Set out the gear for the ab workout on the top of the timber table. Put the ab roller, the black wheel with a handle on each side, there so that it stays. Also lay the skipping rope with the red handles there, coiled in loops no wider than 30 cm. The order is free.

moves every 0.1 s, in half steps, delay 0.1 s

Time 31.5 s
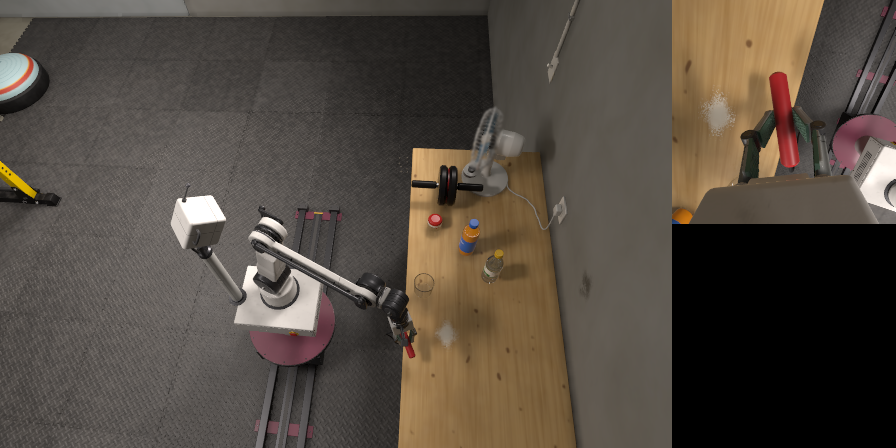C559 R537934378519595477407510464026e414862454

R630500490485454493500
R634506490485456493500
R637510489485456493500
R641514490484456492500
R643516491485456490500
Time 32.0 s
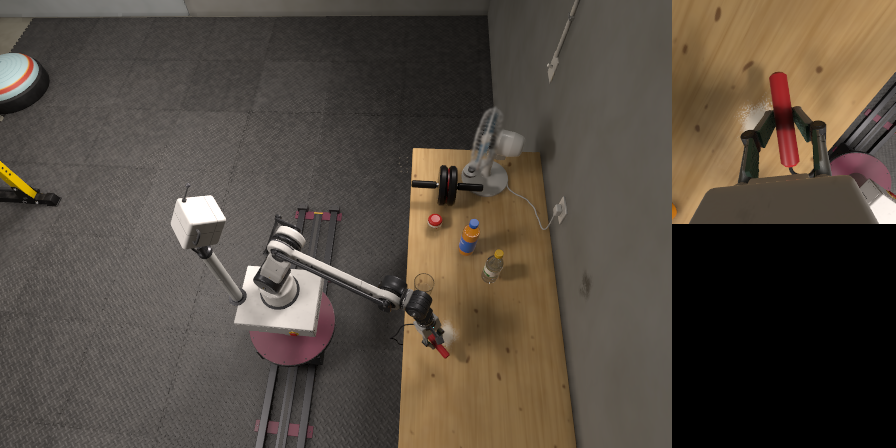C559 R565934376531592475424508435026e431868447

R643518491485456490500
R642518493485458490500
R643520491485458490500
R642520493486460489500
R640520492486460489500
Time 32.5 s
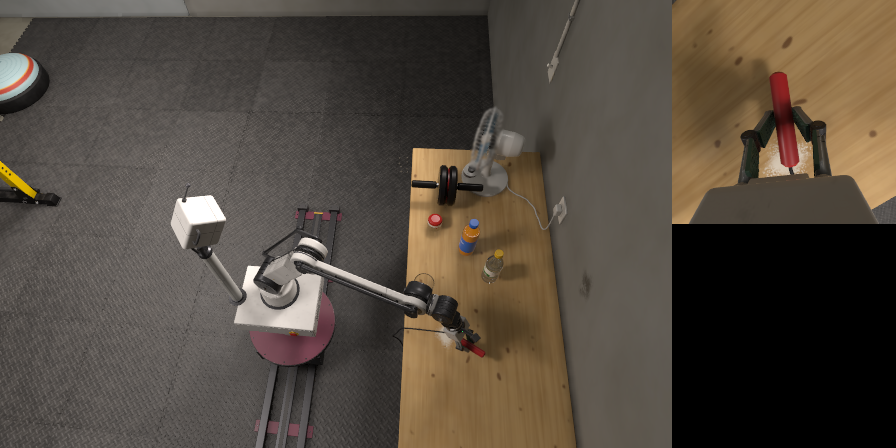C559 R595938374543587477448504415026e451880440

R626526495489464488500
R608532495490470489500
R573538497494480491500
R543542499496488495500
R519542500
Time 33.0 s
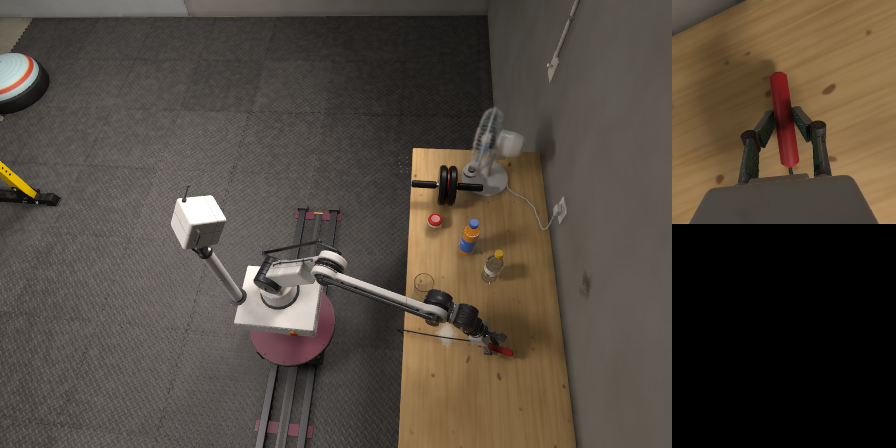C559 R615944373553583481466500406026e464893435

R507540500
R503528499
hold
hold
hold
